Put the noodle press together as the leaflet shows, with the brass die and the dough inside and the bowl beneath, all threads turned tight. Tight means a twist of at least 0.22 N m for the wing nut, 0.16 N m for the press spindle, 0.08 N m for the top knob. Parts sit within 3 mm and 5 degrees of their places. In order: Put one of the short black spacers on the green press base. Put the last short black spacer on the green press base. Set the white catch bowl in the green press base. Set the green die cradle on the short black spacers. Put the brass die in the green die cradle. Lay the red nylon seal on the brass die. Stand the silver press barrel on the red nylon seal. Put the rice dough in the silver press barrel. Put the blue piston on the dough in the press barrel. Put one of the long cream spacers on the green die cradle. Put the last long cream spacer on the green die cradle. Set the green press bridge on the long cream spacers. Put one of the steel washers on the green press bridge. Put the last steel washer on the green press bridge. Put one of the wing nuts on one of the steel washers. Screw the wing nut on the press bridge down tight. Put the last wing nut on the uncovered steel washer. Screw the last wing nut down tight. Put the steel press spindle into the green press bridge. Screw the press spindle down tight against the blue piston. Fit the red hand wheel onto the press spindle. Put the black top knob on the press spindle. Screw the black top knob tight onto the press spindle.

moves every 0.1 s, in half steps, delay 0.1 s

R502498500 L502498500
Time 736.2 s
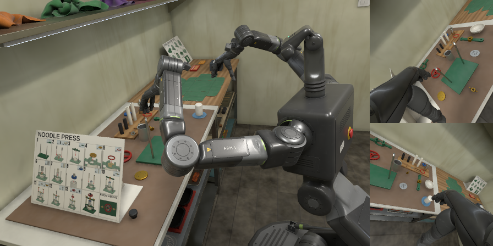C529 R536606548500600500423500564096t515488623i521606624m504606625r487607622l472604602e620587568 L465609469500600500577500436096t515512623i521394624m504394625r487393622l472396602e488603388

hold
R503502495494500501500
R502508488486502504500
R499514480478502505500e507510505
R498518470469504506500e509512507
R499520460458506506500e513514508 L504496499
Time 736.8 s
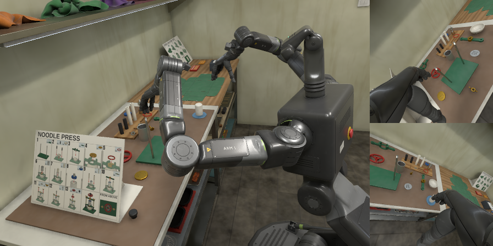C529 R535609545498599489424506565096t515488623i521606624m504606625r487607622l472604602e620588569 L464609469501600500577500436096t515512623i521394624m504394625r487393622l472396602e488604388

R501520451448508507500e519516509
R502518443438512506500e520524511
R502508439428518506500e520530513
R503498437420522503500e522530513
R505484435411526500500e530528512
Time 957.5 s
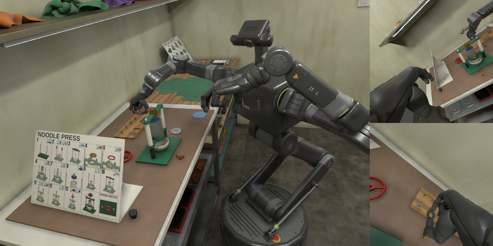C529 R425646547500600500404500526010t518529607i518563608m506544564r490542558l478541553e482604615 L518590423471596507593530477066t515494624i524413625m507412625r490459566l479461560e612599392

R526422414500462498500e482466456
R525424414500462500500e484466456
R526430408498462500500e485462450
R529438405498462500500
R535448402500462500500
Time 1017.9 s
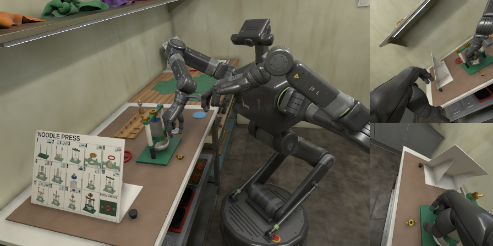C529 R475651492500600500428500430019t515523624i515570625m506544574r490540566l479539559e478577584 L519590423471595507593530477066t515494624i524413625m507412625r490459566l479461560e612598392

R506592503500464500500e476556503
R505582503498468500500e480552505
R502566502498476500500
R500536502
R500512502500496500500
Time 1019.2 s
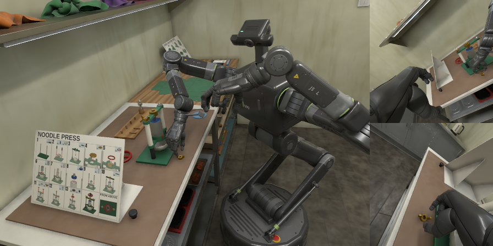C529 R476672492500600500450500413019t515523624i515570625m506544574r490540566l479539559e472592584 L519590423471595507593530477066t515494624i524413625m507412625r490459566l479461560e612598392

hold
hold
hold
R501514504
R501528504
R501536504
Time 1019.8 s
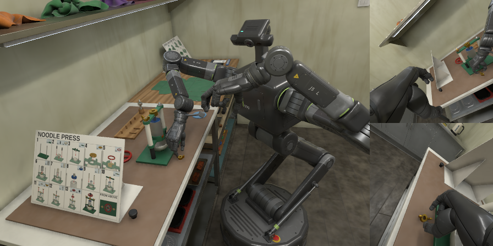C529 R476673492500600500450500413019t515523624i515570625m506544574r490540566l479539559e472592584 L519590423471595507593530477066t515494624i524413625m507412625r490459566l479461560e612598392

R500530502
R500518502
hold
hold
Rt500503500i500499500
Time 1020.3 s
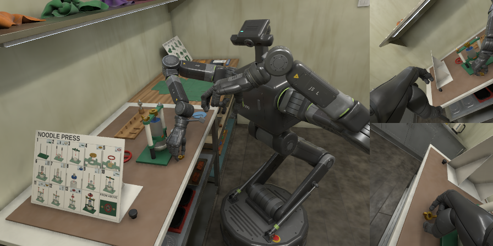C529 R476680492500600500450500413019t515523624i515570625m506544574r490540566l479539559e471597583 L519590423471595507593530477066t515494624i524413625m507412625r490459566l479461560e612598392

Rt500505500i500496500
hold
Rt500504500
Rt500504500i500495500
Rt500504500
Rt500504500i500495500
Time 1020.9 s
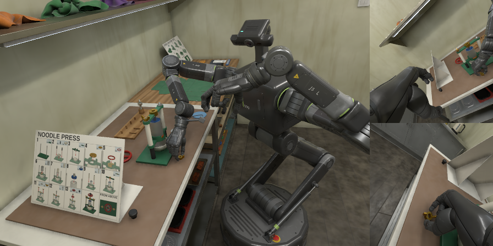C529 R476680492500600500450500413012t515529624i515568625m506544574r490540566l479539559e471597583 L519590423471595507593530477066t515494624i524413625m507412625r490459566l479461560e612598392

Rt499504500i500494500
Rt500504500i501494500
Rt500499500i501492499
Rt501503499i501493498
Rt501508498i501490497m500500498r500500498l500500498
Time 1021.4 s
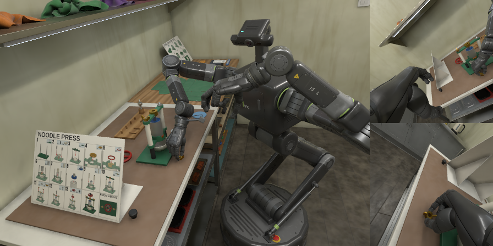C529 R476679492500600500450500413007t515532625i515564627m506544574r490540566l479539559e471597583 L519590423471595507593530477066t515494624i524413625m507412625r490459566l479461560e612598392

Rt501514496i501488496m500500497r500500497
Rm500500497r500500497l501500497
Rt501513496i502488496m500500497r500500497
Rm500500497r500500497l501501498
Rm500500497r500500497l501500498
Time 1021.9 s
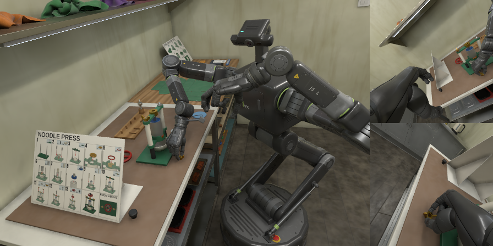C529 R476680492500600500450500413005t515533624i515563626m507544570r490540562l479539556e471597583 L519590423471595507593530477066t515494624i524413625m507412625r490459566l479461560e612598392

Rm500500497r500500497l500500498
hold
Rm500500497r500501497l500500498
R501488504500496500500
R501466508500492500500m500500497l500501498
R502442518500482500500e516472540 Le500500500
R504426532500470500500m500501498r500501499e525470563
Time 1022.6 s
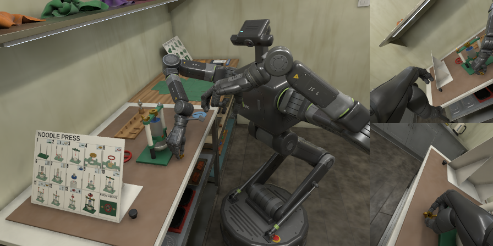C529 R476677493500600500453500412005t515533624i515563626m507544565r490541558l479540552e471595584 L519590423471596507593530477066t515494624i524413625m507412625r490459566l479461560e612598392

R506420544500462498500e530482583
R505418550500460498500r499501499l500501499e533488582
R503420550500460500500
R499420551500460500500
R499420549500460498500r500501499
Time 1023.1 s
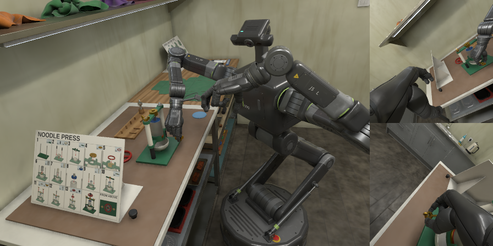C529 R477658503500600500482500402006t515533624i515563626m507545563r490542556l478541551e479591603 L519590423471595507593530477066t515494624i524413625m507412625r490459566l479461560e612598392

R497418549500458498500
R492416544500458500500
R485416538500460500500e510496513
R476416534502460500500
R468418531502460498500
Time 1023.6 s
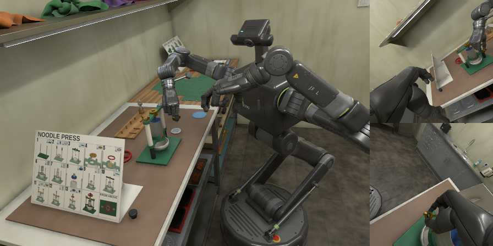C529 R475637514500600499518499402006t515533624i515563626m507545563r490543556l478541551e484593614 L519589423471595507593530477066t515494624i524413625m507412625r490459566l479461560e612598392

R458424530502460498500
R450430533502460500500
R443438540502460500500e487482467
R442452550502460500500e488486469
R450474549500464500500e489494475
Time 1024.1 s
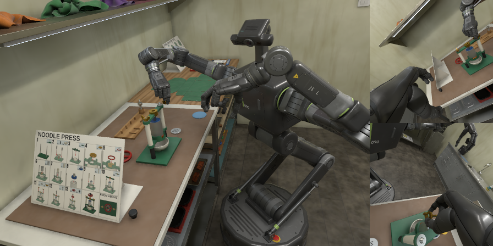C529 R464618523500600500551500414006t515533624i515563626m507545563r490543556l478541551e482590608 L518590423471596507593530477066t515494624i524413625m507412625r490459566l479461560e612598392

R465500537500474500500
R479514523502484500500
hold
hold
hold
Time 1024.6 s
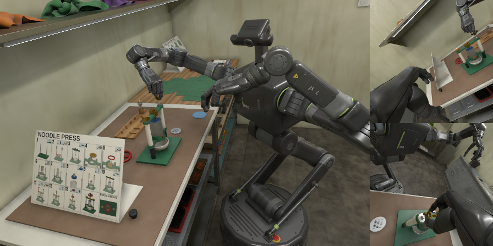C529 R455617531501600500568499426006t515533624i515563626m507545563r490543556l478541551e480590605 L518590423471596507593530477066t515494624i524413625m507412625r490459566l479461560e612598392

R502498502
hold
R502500502
R502506502
R502510502
R502510502
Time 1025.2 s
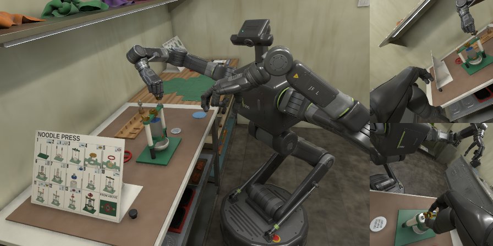C529 R455618531500600500567500426006t515533624i515563626m507545563r490543556l478541551e480591605 L519589423471595507593530477066t515494624i524413625m507412625r490459566l479461560e612598392

R502508502500500498500
R502510502
R502510502
R502510502
R502510502
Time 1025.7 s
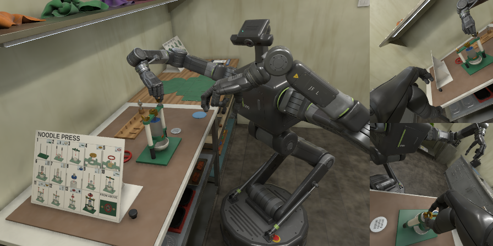C529 R455621531501600500567499426006t515533624i515563626m507545563r490543556l478541551e480592606 L519590423471596507593530477066t515494624i524413625m507412625r490459566l479461560e612598392

R502510500498500500500
R502508500
R502504502t503512496i502488497
hold
hold
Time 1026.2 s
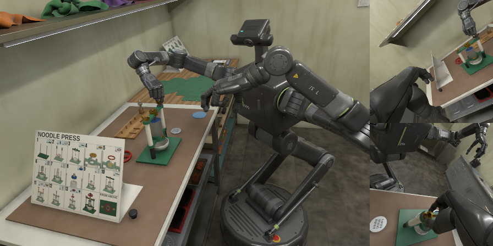C529 R455623531501600499567498426006t515533624i515563626m507545563r490543556l478541551e480593607 L519589423471596507593530477066t515494624i524413625m507412625r490459566l479461560e612598392

R502494500502502502500t501506498i501494498
R500490500t499500500i500500499
R500490500500502502500t500499500i500501500
R498490500t500499500i500501500
R496494501t500498500i500502500
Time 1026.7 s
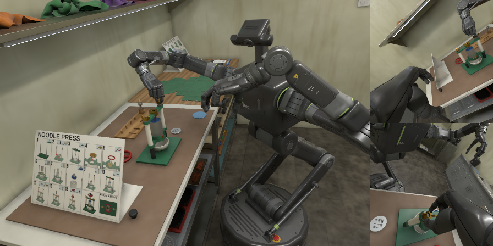C529 R455622531500600500566500425008t515531624i516564626m507545563r490543556l478541551e480593606 L519590423471596507593530477066t515494624i524413625m507412625r490459566l479461560e612598392

R492498499t500497500i500503500
R488500502t500491500i500508500m500499504r500500503l500499503
R486500504t500489500i500510500m500499506r500499503
R490498503m500500506r500498507l501498506
Ri500502500m499500506r500499504
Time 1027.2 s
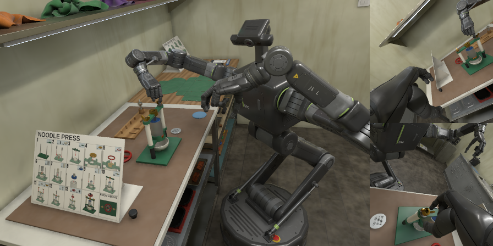C529 R452622531500600500566500425022t515522624i516574626m507544567r490542558l478540553e479593605 L518590423471596507593530477066t515494624i524413625m507412625r490459566l479461560e612598392

Rm499500505l500500503
Rm500499504r500500502l500500502
hold
R492498501t500501500r500500502l501500502
R476498503500502500500m500500501r500500502
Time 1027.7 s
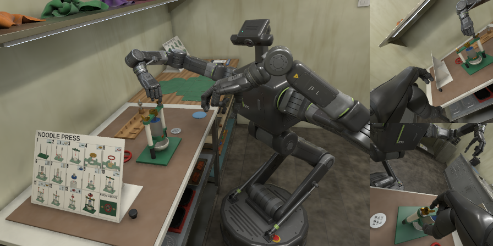C529 R452622531500600500566500425025t515519624i516574626m506543574r490541564l478539558e479593605 L519590423471596507593530477066t515494624i524413625m507412625r490459566l479461560e612598392

R467498513
R472498532500502500500i499498499e502494502
R488500544500502500500i499496499r500499501e511502523
R513498549500504502500e518508540
R535498538i501494499e520510544
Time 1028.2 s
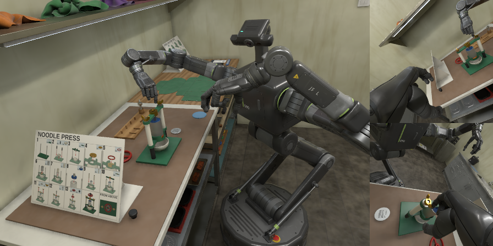C529 R446622537501600500565499424025t515520624i514577625m506543574r490540566l479540559e479593605 L519590423471595507593530477066t515494624i524413625m507412625r490459566l479461560e612598392

R549498518500502500500e519504536
R547498491i502495500
R538500469502502500500
R518500457502502500500i501501501
R493500452500502500500i500505501
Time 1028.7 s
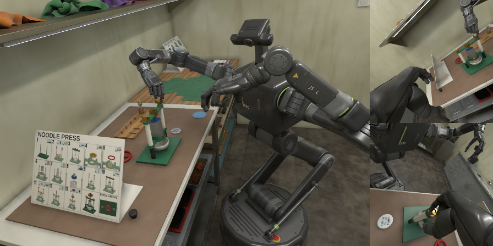C529 R455622537500600500563500422019t515520624i516566624m506543574r490540566l479540559e482594612 L519589423471596507593530477066t515494624i524413625m507412625r490459566l479461560e612598392

R469500462i498508502
R451502482500504500500i498507501
R455502510i498505500
R468500535
R492498547498502502500i499499500e514500526
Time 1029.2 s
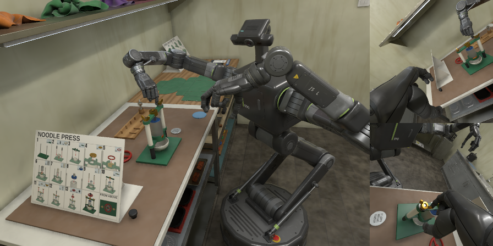C529 R447622533501600501562500421025t515520624i515578626m506543574r490540566l479540559e479593604 L518590422471596507593530478066t515494624i524413625m507412625r490459566l479461560e612598392

R517498550500504502500i500496500
R537498535500504500500i500494500
R550498511
R548498485500500500500i502496500
R538500465500500500500i501498500
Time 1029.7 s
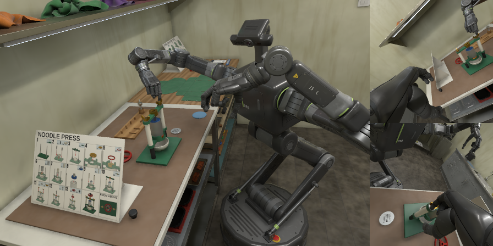C529 R453622540500600500559500419022t515520624i514572625m506543574r490540566l479540559e483595613 L518589423471596507593530477066t515494624i524413625m507412625r490459566l479461560e612598392

R516500455500502500500i501502500
R490500453i500505500
R465500464500502500500i499509501
R451502484500504500500i498508501e486490470
R455502512500504500500
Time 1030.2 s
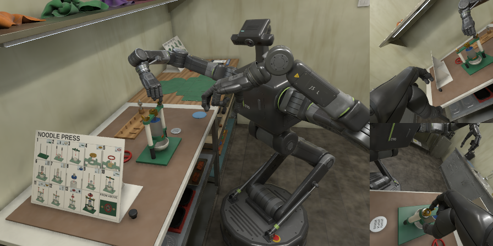C529 R452622532500600500558500419023t515520624i516574625m506543574r490540566l479540559e480593608 L519589423471595507593530477066t515494624i524413625m507412625r490459566l479461560e612598392

R471498536i498501500
R495498549500502500500i499498500
R519498548500504500500i500496500
R539498531i501494500
R551498507500502500500i502494499
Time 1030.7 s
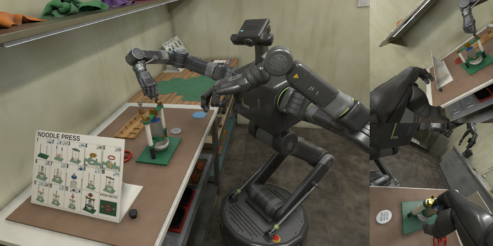C529 R449623540500600500555500417025t515520624i513577626m506543574r490540566l479540559e482595611 L518590423471596507593530477066t515494624i524413625m507412625r490459566l479461560e612598392

R548500483
R535500463500500500500i501498500e499490494
R512500454502502500500i501502501
R486500454
R465502468500502500500i499506501
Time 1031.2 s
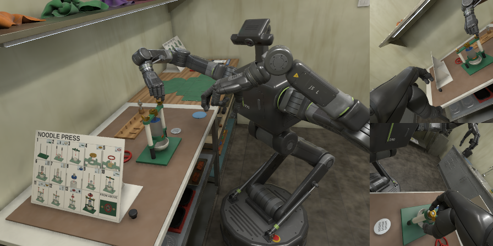C529 R456623535500600500554500416021t515520624i516569625m506543574r490540566l479540559e483594613 L519589423471595507593530477066t515494624i524413625m507412625r490459566l479461560e612598392

R454502490i499506501
R458500516500504500500i499504500
R471500538i499501500
R497498549500504502500i499498499
R520498546i499495499
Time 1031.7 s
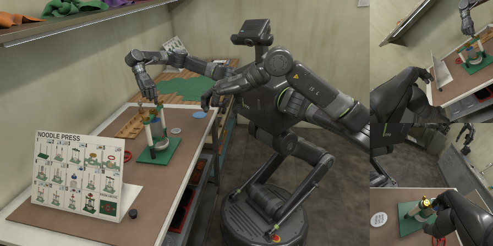C529 R447623536501600500552500415026t515520624i515579626m506543574r490540566l479540559e481594609 L518590423471596507593530477066t515494624i524413625m507412625r490459566l479461560e612598392

R540498529500502500500i500494499e526506541
R551498507500502500500i501494500
R546498482
R533500461500500498500i501498501
R510502454500500498500
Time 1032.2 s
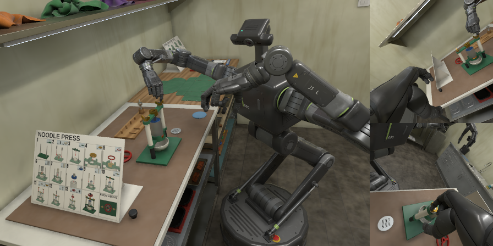C529 R455623539500600500549500413021t515520624i515568625m506543574r490540566l479540559e485596617 L519589423471596507593530477066t515494624i524413625m507412625r490459566l479461560e612598392

R482502460500502500500i500506501
R472500470i499509501
R477502483i498507501
Ri498506501
R498500500500502500500i498503500
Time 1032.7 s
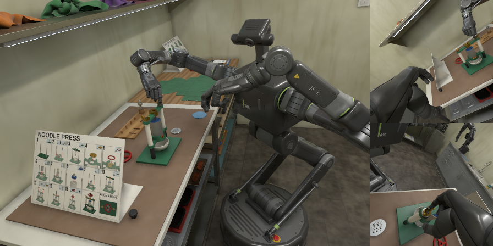C529 R453623532500600500549500413024t515520624i516575626m506543574r490540566l479540559e482594611 L519590423471596507593530477066t515494624i524413625m507412625r490459566l479461560e612598392

R500498500
hold
Rt500503500
R503498495t500505500i500499500
R509498495i500498500
R511498494t500504500
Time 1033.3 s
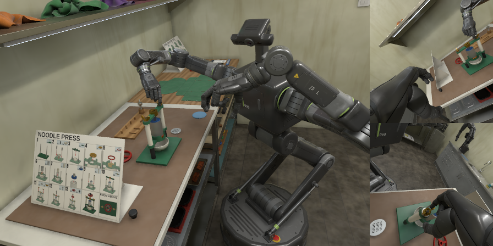C529 R453623532500600500548500413022t515523624i515577626m506543574r490540566l479540559e482594611 L519589423471595507593530477066t515494624i524413625m507412625r490459566l479461560e612598392

R514496496t500504500e505494503
R512496496e505494503
R510496497t499501499i500495499e502498502
R506498499t500502499i501493499m500500498r500501498l500500498e500500500
Rt500501500i500494500m500501500r500501500l500499500e500500500
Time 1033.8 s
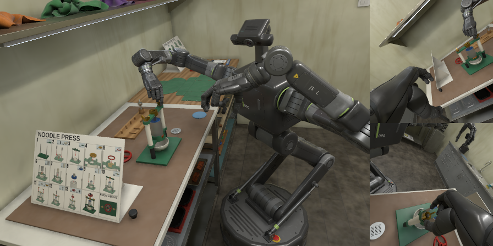C529 R455623531500600500548500412016t515528624i515574626m506543574r490540566l479540559e482593611 L519589423471595507593530477066t515494624i524413625m507412625r490459566l479461560e612598392

Ri500496500
Ri500496500m500500501r500500501l500500501
Ri500498500
Rt500503499i500496499m500500498r500500498l500501499
R502498502500504500500t500497500i500501500m499500500r500499500l501500500
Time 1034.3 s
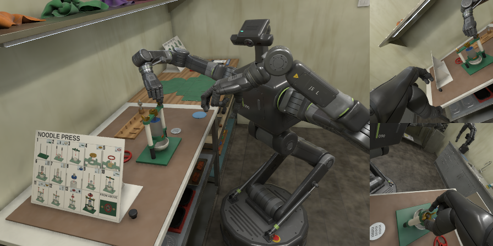C529 R456623531500600500548500412011t515529624i516566625m507543574r490541566l478539559e482593612 L519589423471596507593530477066t515494624i524413625m507412625r490459566l479461560e612598392

R500498502500530500500m500500501
R502498502500558500500r500500501
R502498502500562500500i499501500
R502498500498552500500e524498531
R500498500500542502500
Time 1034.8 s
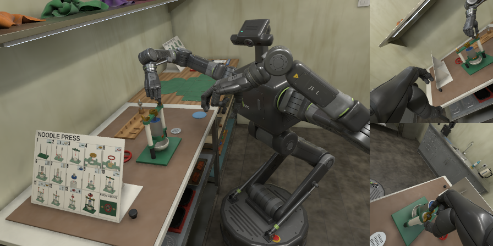C529 R456623531501600500515500401015t514526624i515567625m507544575r490540566l479539559e486595617 L519589423471596507593530477066t515494624i524413625m507412625r490459566l479461560e612598392

R500496500500540502500
R502498500500540500500
R500498500498540500500t502501500
R500498502500538500500
R502498502500538500500
